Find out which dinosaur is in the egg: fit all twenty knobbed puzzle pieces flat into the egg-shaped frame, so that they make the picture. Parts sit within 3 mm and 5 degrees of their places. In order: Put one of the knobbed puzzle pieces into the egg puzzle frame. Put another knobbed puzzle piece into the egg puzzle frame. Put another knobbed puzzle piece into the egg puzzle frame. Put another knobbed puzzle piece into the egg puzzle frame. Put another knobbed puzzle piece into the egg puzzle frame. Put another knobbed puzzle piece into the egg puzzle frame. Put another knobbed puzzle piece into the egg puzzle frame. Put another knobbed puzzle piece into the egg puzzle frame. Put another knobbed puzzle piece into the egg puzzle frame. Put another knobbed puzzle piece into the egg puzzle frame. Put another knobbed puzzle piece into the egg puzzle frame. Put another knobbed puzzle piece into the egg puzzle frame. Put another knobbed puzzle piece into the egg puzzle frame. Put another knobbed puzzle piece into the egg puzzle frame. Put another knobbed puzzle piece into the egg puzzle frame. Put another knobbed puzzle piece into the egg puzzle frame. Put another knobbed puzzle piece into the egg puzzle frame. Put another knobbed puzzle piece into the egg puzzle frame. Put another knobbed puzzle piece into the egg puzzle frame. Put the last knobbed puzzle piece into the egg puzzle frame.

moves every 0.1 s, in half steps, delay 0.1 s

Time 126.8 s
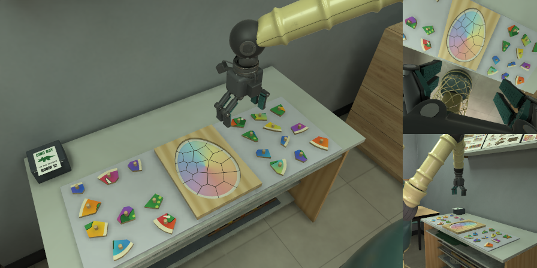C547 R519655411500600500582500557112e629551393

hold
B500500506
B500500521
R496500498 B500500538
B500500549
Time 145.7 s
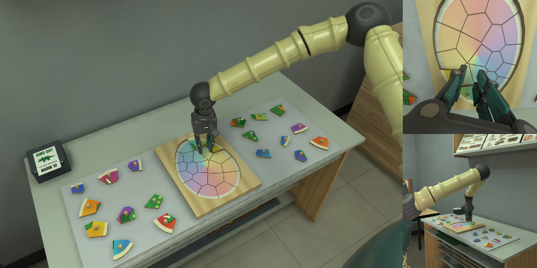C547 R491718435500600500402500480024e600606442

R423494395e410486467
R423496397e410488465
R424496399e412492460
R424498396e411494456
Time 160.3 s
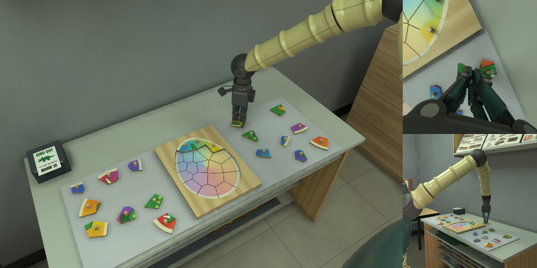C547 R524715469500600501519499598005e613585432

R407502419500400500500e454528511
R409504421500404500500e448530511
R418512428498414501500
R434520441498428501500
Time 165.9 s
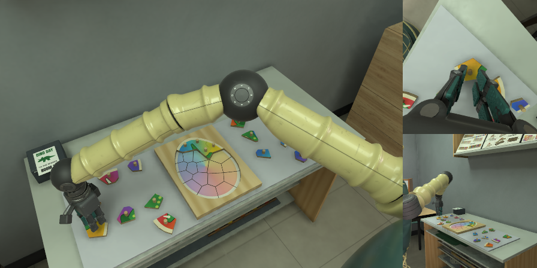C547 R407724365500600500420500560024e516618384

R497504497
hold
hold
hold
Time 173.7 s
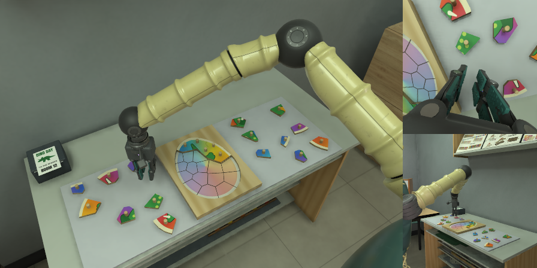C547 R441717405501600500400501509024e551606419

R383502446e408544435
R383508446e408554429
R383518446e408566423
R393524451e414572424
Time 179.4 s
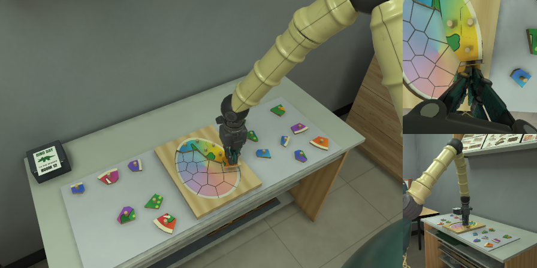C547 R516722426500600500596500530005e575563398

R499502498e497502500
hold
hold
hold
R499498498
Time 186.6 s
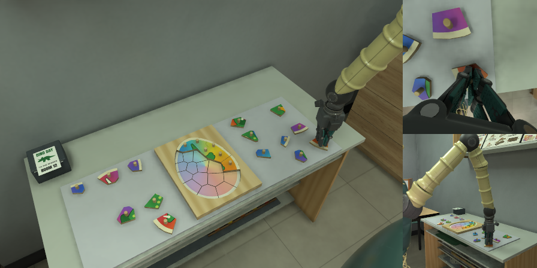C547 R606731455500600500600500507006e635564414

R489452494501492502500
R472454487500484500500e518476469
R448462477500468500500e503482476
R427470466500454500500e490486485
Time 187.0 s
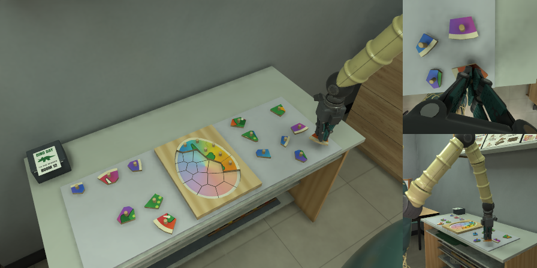C547 R602721453500600500599500516006e639559407

R402476453500438500500e478490493
R386480446500428500500e470498502
R379486444500424500500e464506510
R379494441499424498500e461512519
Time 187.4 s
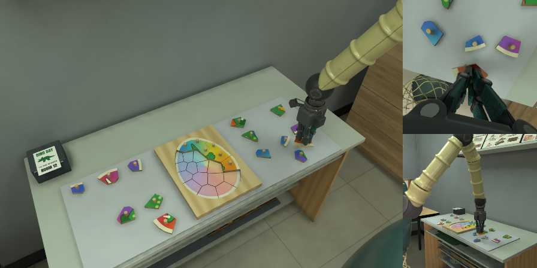C547 R580716443500600501580499560006e634556405

R378498443498424501500
R378498443498424501500
R378500443498422501500
R375502443498422501500e444532533
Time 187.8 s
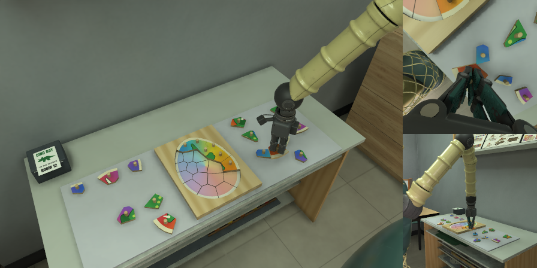C547 R554715430501600501535499594006e622559409

R376504444497424503500e444538536
R382506444497426503500e438540533
R394512449498432501500e434540528
R412518458500444503500e438538523
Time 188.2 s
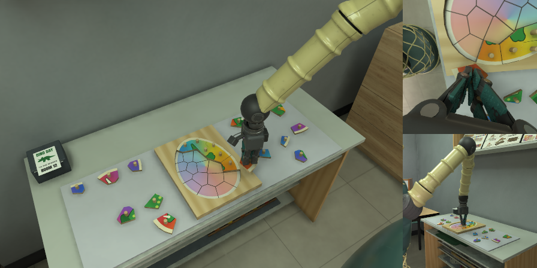C547 R528716417501600500479500598005e608566415

R438520472500462503500
R463520482498478501500
R482520492498490501500
R493518498
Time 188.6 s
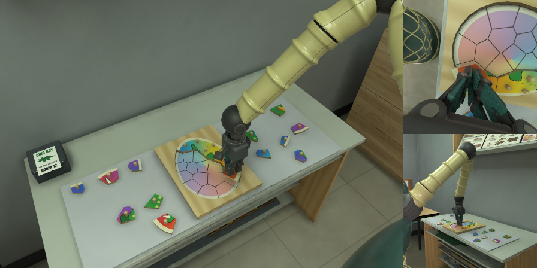C547 R516720412501600501455500589005e596572418

R500514500
R503508500500500503500
hold
R500500500
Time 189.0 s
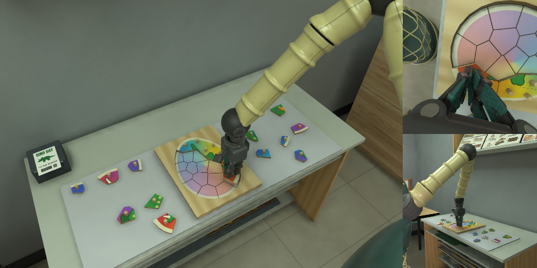C547 R516723412500600500454500589005e594573419

hold
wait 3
R502498499
hold
hold
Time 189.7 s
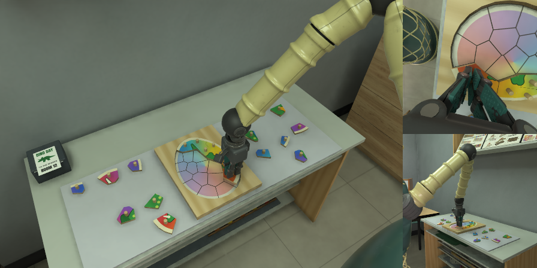C547 R516723412499600500454500589005e594573419

R500500500
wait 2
R500506500500498500500
R500514500
R500518500
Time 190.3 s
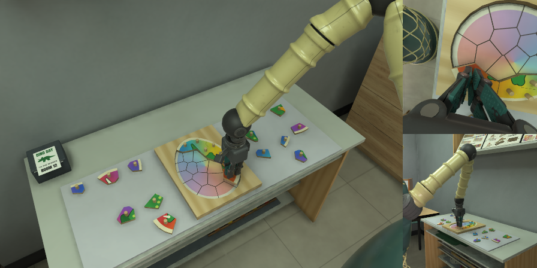C547 R517724412499600500454500589005e594574419

R500518500
R503514500
R505510503
hold
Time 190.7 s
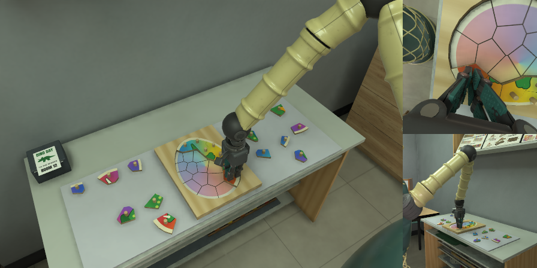C547 R517728412500600500454500589005e592575419

hold
hold
R502500499500498497509
hold
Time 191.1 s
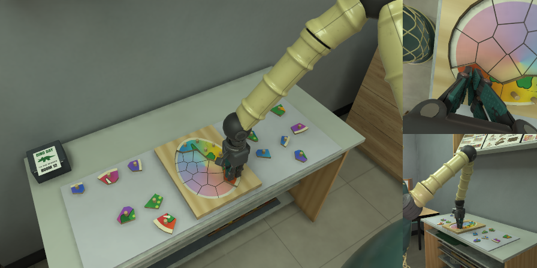C547 R517728412500600500454500589006e592575420

R500500500500500500500
hold
R500496500
R499480498
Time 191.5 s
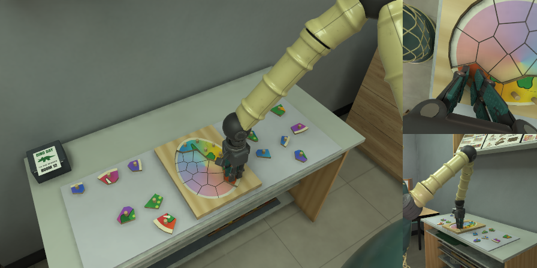C547 R518728412500600500453500588015e591575420

R497464497e527488497
R489460491
R477468483500502500509
R454476466500504500500
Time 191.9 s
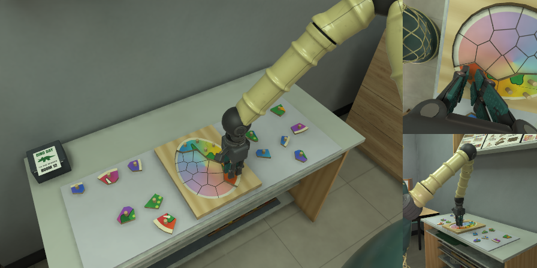C547 R517722411500600500453500588015e595573419

R434482449500506500500
R413488435500506500500e420498467
R397492425500508500500e406506463
R392498419500508500500e401508454
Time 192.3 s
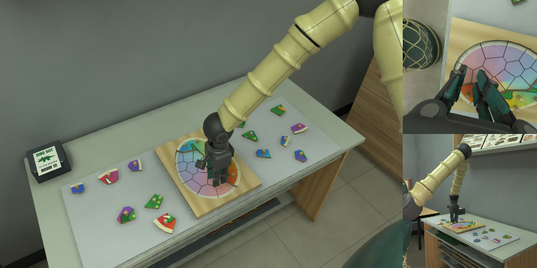C547 R500717399500600500457500590024e584571412

R392502417500508500500e401512451
R393510418498508501500e400520450
R393520421500508503500e398528448
R405524429500506503500e411532453
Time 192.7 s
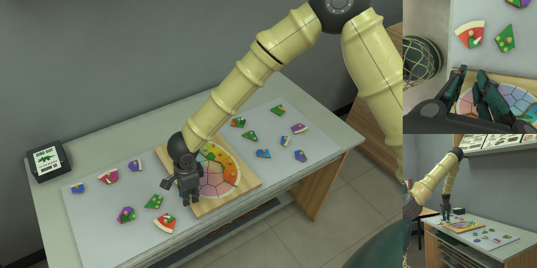C547 R477719381501600500463500593024e561574401

R422524441498506501500e427532460
R447524461e449526473
R469522477501502502500e467520484
R486514491e483510493
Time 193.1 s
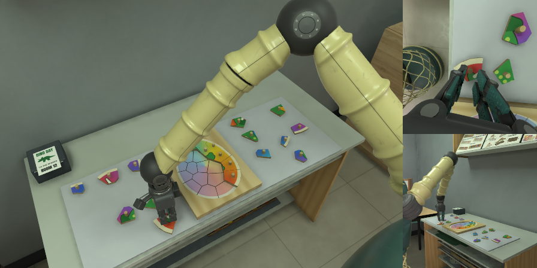C547 R462724370501600500467500594024e545581392

R496504498e496502498
Re501498502
R502498499498500501500
R500500500
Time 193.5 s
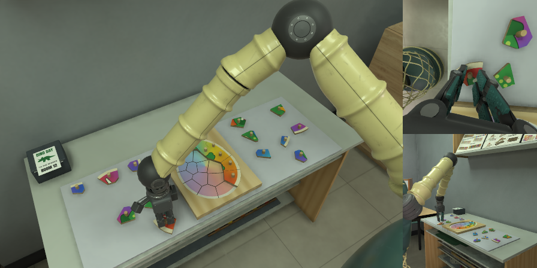C547 R461725369500600500467500594024e543582391

R501502502
R501510502
R500518500500500500496
R500522500
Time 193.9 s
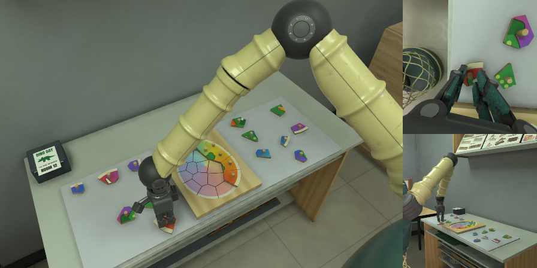C547 R461726369500600500467500594024e543583392

R500520500
R503514500
R501508502500500500487
R500502500
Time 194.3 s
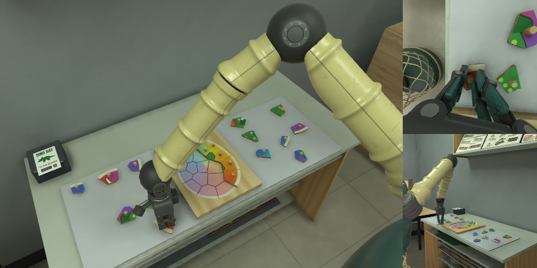C547 R461730369500600500467500594017e541585392

hold
hold
R499496498
R499480498
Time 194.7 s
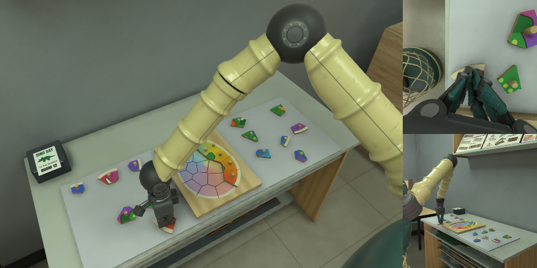C547 R461730369500600500467500594006e541585392

R503462500
R514452507500492500500
R526454514500482500500
R545462530500466500500
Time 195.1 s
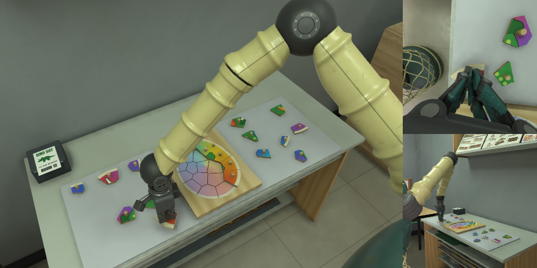C547 R463722370500600500463500593006e545581392

R571470544500448500500e582490566
R594478558499432498500e604498587
R609484569499420498500e619508595
R614492572499416498500e627516593
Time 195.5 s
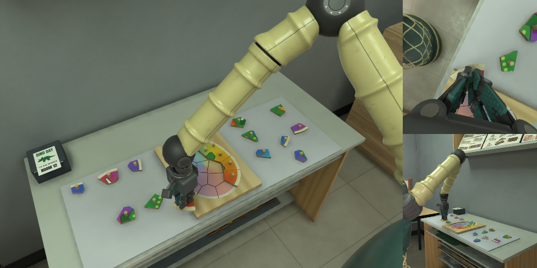C547 R480716381500600500428500569006e562578405

R613500568500418500500e628524585
R601510560502426499500e610528571
R583518552500440497500
R557520538500458497500
